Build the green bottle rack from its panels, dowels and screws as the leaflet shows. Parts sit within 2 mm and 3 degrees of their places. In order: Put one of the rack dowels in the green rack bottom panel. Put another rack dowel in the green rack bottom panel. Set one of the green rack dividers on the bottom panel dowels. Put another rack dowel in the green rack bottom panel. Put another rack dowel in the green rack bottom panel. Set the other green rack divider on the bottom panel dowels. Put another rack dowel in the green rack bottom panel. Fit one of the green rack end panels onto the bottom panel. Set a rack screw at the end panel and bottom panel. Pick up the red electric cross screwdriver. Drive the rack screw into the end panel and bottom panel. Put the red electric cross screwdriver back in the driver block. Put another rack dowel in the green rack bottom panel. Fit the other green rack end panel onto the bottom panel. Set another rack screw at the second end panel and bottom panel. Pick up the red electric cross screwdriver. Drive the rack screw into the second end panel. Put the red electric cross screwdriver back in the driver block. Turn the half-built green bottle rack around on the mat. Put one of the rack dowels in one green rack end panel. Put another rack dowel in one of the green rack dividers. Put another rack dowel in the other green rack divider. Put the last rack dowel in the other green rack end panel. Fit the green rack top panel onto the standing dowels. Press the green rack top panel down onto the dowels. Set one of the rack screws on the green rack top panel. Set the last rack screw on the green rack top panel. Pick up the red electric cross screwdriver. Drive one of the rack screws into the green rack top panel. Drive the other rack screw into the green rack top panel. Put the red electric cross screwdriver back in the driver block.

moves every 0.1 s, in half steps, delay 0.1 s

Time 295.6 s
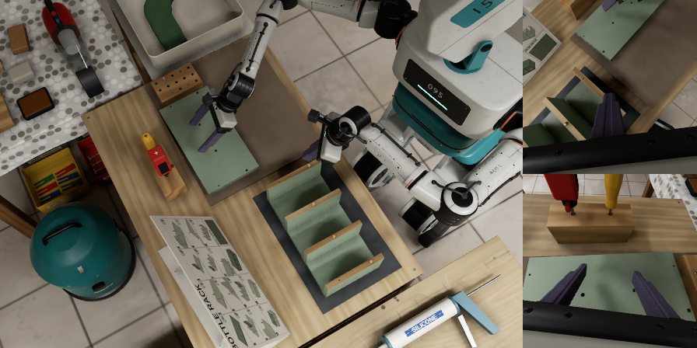C567 R430892449442579480468500595090e501818528 L514863418459591508519500598000e596808360

L500500500
hold
R498502499 B499500500
R496500495 B497500500
R493500492 B495500500
R491500490 B494500500
R488500489e493496483 B492500500
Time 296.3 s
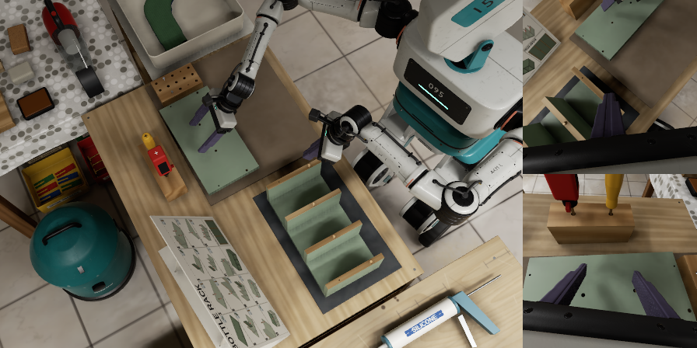C567 R430892449442579480468500595090e502818527 L514863418459591508519500598000e596808361

R484500488e492494481 B490500500
R483498486 B488500500
R481500485 B487500500
R480502481 B486500500
